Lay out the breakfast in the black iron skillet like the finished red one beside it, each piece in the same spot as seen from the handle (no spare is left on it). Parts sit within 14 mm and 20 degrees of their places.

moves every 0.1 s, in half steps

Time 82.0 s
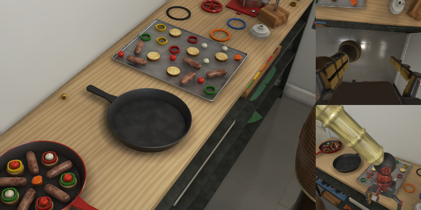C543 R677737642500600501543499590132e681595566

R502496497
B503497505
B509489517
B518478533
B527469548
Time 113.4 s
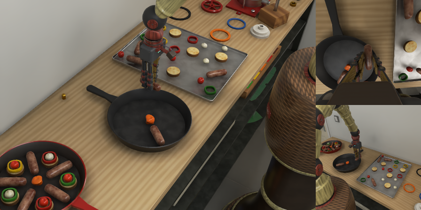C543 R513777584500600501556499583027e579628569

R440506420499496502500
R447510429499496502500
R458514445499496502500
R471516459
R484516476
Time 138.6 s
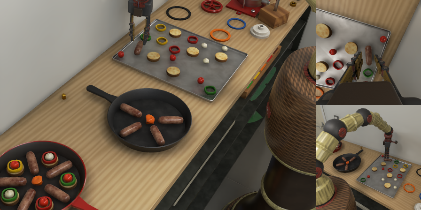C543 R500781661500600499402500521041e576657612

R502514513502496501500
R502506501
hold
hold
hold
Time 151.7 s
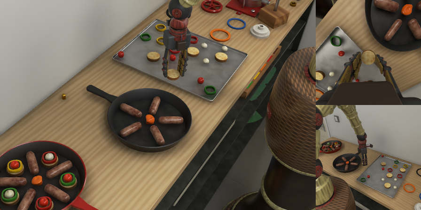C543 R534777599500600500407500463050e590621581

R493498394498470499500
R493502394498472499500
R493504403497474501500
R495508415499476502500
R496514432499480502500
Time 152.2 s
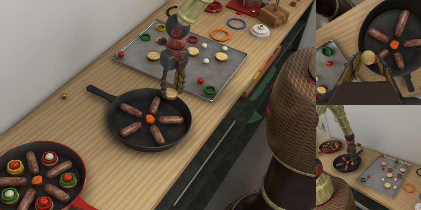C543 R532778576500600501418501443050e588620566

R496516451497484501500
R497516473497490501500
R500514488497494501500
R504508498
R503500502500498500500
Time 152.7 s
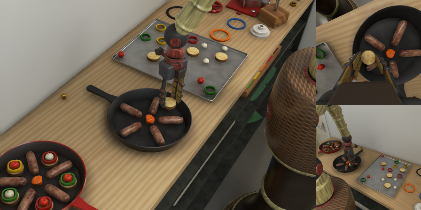C543 R531783568500600499423500436050e585623563

R503496502
hold
hold
hold
R502496504
R501496505
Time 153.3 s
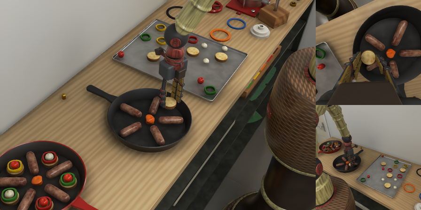C543 R531783568500600500424500435050e585623562

hold
hold
hold
R503504499
R504510498
R504522498
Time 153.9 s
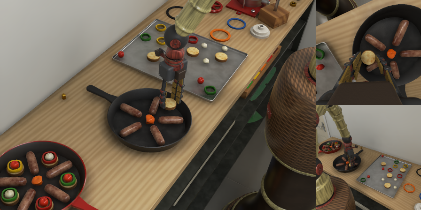C543 R531784568500600500424500435050e584624563

R501528498
R503532499
R500526500
R503520502
R502510501499500502510
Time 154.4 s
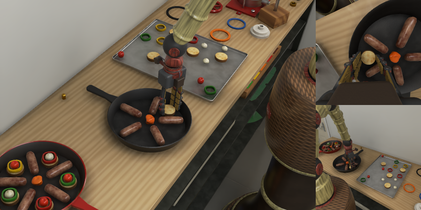C543 R531792568500600500424500435050e580630563

R502504501499500502507
hold
hold
hold
hold
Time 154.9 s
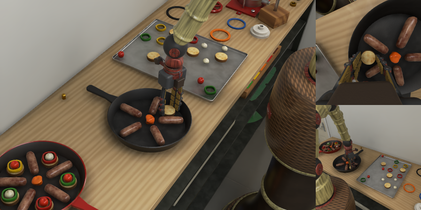C543 R531793568500600500424500435050e580631563

hold
hold
R503494502
R503486502
R503474502500500500509
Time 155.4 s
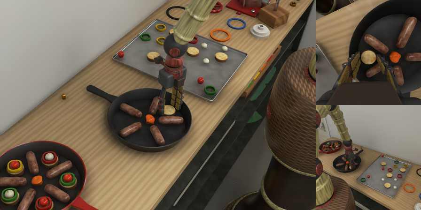C543 R531791568500600500424500435057e581630563

R502456504500502500500
R508444510500506500500
R525444536500514500500
R544454563500524500500
R553470583500530500500
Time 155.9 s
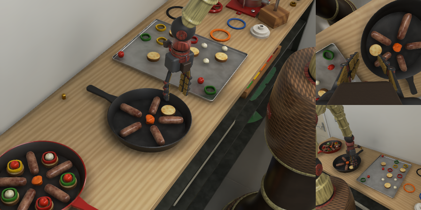C543 R537779577499600500416499446066e589620567

R556482589501532498500
R558490590501532498500
R559494589501532498500
R559496589501532498500
R561498590501532498500
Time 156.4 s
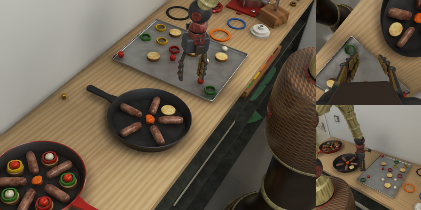C543 R551778599500600499405499470066e597616581

R561498590503532499500
R561498590503534499500
R560498587501532498500
R560498587501532498500
R559498589503532499500
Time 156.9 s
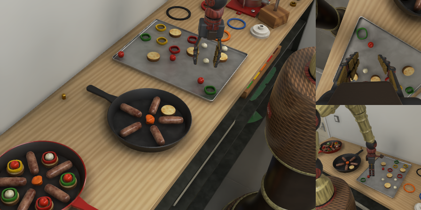C543 R567778623500600499400500500066e607615595

R559498589503532499500
R559500589501532498500
R558504586501532498500
R553508578503530499500
R547512570503526499500
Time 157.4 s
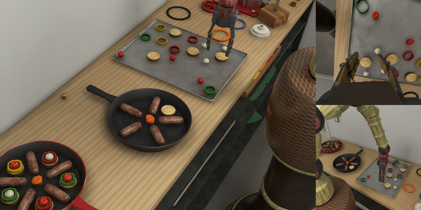C543 R584779648499600499405500531066e616617609

R537516555501522498500
R527520541501518498500
R517520522503512499500
R508514510503508499500
R504506500
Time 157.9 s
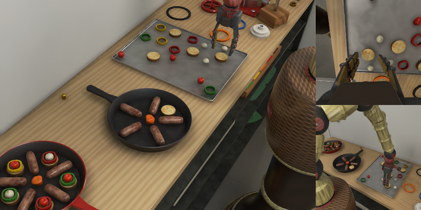C543 R589784656500600500409500542066e618622617

R503500499
hold
hold
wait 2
R501496494
hold
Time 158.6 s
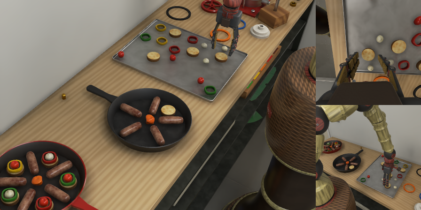C543 R589784656500600500410500543066e618623617

hold
hold
R503506499
R504516500
R505528499
R503532499
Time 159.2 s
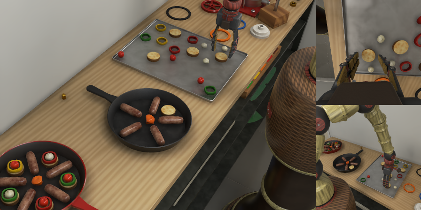C543 R589788656500600500410500543066e617625618

R501526498
R501514498502500501481
R502506497
hold
hold
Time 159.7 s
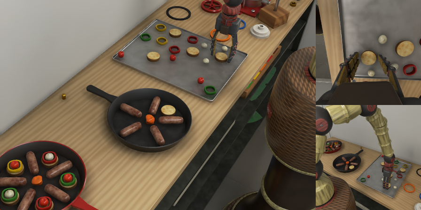C543 R589793656500600500410500543065e616629620

hold
hold
hold
hold
hold
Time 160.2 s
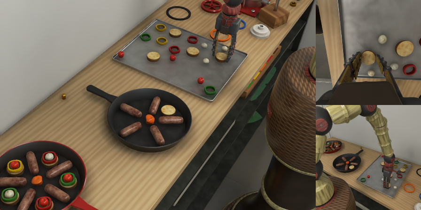C543 R589793656500600500410500543051e616629620

hold
R503488499
R501476498
R500456496
R498442487
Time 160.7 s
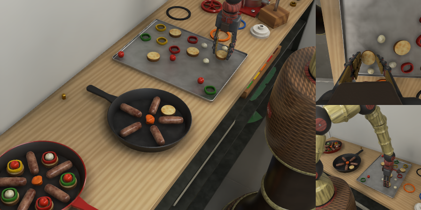C543 R589790656500600500410500543050e617625618

R485438463
R472448434498502499500
R462464415
R457476407500502500500
R456488402500504500500
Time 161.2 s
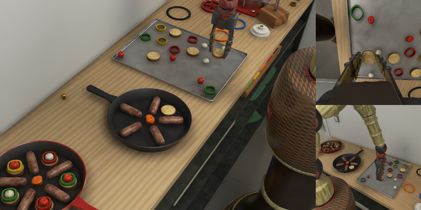C543 R581777639500600501410500544050e615615604

R456492402
R457494404497502501500
R457496404497502501500
R455498403
R456498402499502502500
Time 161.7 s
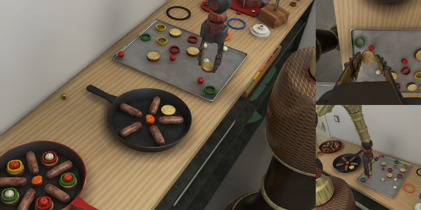C543 R568776614500600501411500546050e606613589

R456498402499504502500
R456498402
R456498402497502501500
R456498402497504501500
R455498403
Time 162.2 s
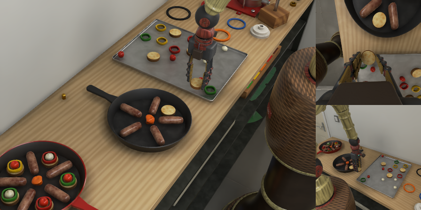C543 R557776590500600501412500548050e599613574

R455498403
R454498405499502502500
R454500405499504502500
R455500403
R456502406497502501500
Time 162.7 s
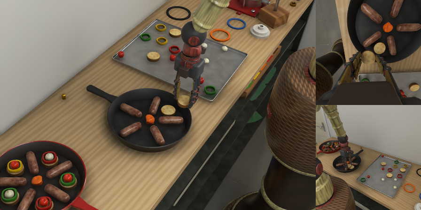C543 R544777564500600501414499551050e593615558

R458506414497502501500
R463510425497502501500
R470514440497502501500
R480516455
R488516474
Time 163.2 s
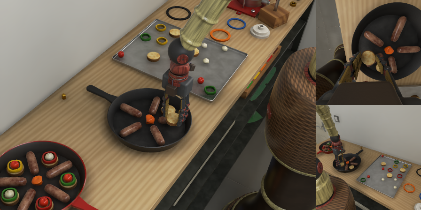C543 R533780543500600500415500552050e587621547

R495514488
R501508498
hold
hold
hold
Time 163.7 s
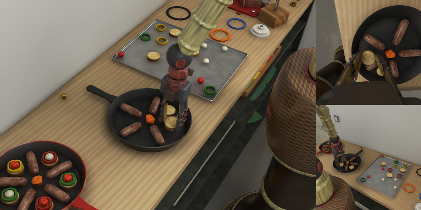C543 R532783541500600500415500552050e586623546

hold
hold
R500496504
R501496505
hold
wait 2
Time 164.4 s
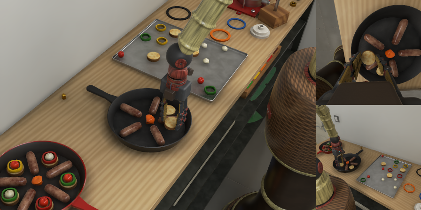C543 R532783541500600500415500552050e586623547

R503502499
R504510498
R505520496
R503528495
R504530498500502500500
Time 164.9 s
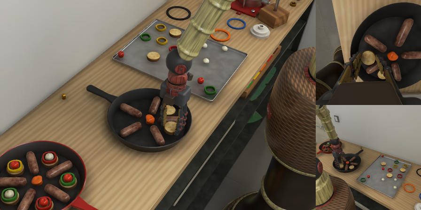C543 R532787540500600500415500552050e583626546

R504528500
R502518501
R503512502500500500508
hold
hold
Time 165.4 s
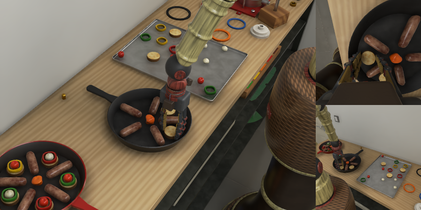C543 R533793540500600500415500553050e581630545

hold
hold
hold
hold
R502486501
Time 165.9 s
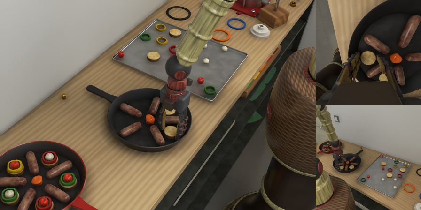C543 R533793540500600500415500553058e581630545

R501472503499500502508
R502452508499502502500
R506440517500506500500
R511442548500514500500
R518456583500524500500
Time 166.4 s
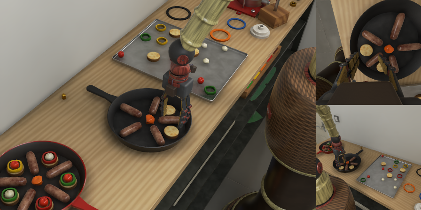C543 R534780547500600500419500559066e587621549

R524474605501528498500
R522484611501530498500
R522492611501530498500
R523496609502530501500
R525498610502530501500
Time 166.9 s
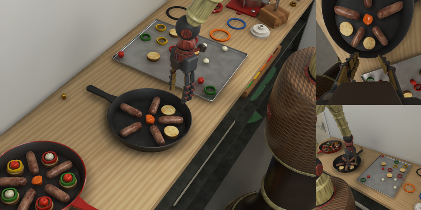C543 R540778576500600499439500579066e591617566

R525496610503530499500
R524496612501530498500
R524498612503530499500
R524498612503530499500
R523498609502530501500
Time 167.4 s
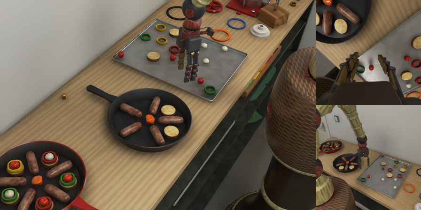C543 R546777603500600499460501592066e595618583

R523498609502530501500
R524500608503530499500
R523498609503530499500
R522498608503530499500
R522500608503530499500
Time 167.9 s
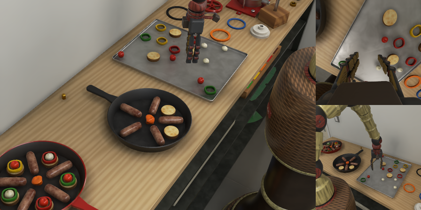C543 R553777636500600499490501599066e600621600

R523504607503530499500
R522506599503528499500
R521510589503526499500
R516516570503520499500
R512520551502516501500
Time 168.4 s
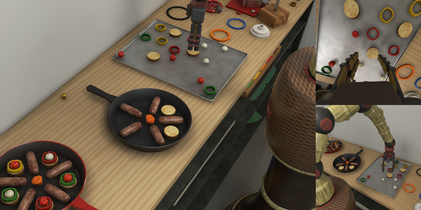C543 R558781660500600500513500599066e603628614

R508518530502512501500
R505514515503508499500
R501506503
hold
R502498497
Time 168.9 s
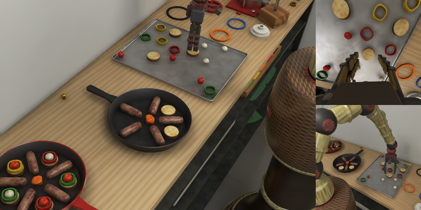C543 R559784663500600500518500598066e603632617

hold
hold
hold
R502494497
hold
hold
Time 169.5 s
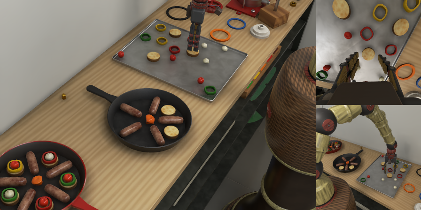C543 R559784663500600501518499598066e603631617

hold
R502506497
R502516497
R502528497
R503532499
R504528498
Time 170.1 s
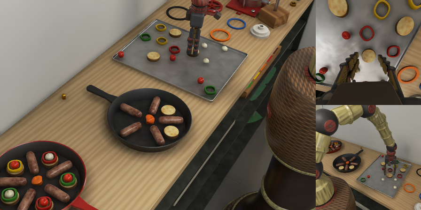C543 R559790663501600500518500598066e601636618

R501514498499500502481
R501504498
R504500498
hold
hold
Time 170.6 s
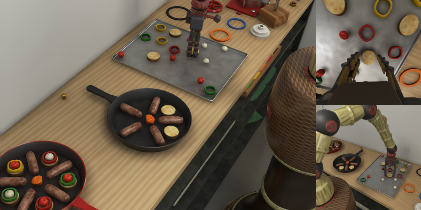C543 R559793663500600500518500598057e601638619

hold
hold
hold
hold
R502488497
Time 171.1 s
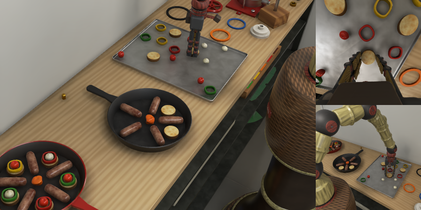C543 R559793663500600500518500598050e601638619

R502476497
R500456496
R497440489
R487436462
R476446430
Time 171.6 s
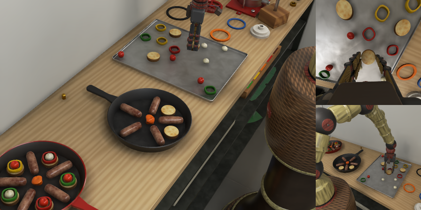C543 R558784661500600500518500598050e603629614

R468462409501502498500
R465476402
R465488398498502499500
R467492399
R466494401
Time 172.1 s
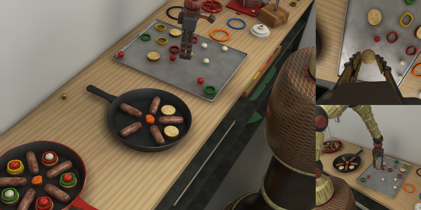C543 R548777634501600501519499598050e598622599

R464496400499502502500
R465496398
R466496396
R465498398
R465498398
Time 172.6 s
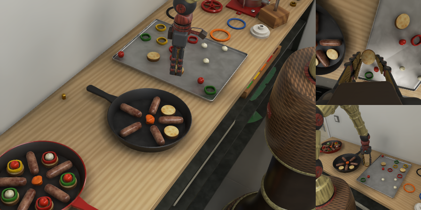C543 R537776607500600501520499598050e592620584

R464498400498502499500
R464496400
R464498400499502502500
R465498398
R465496398
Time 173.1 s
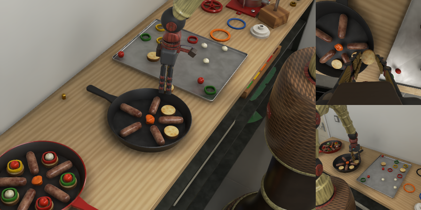C543 R528777582500600501522499598050e586621568

R464496400
R463496401497502501500
R463498401
R465500402
R464502404499502502500
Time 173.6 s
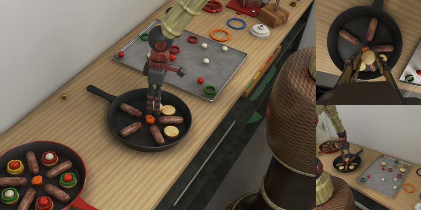C543 R517777552500600500523499597050e581625553

R467504411
R473508421
R478512438
R483514455
R492516474
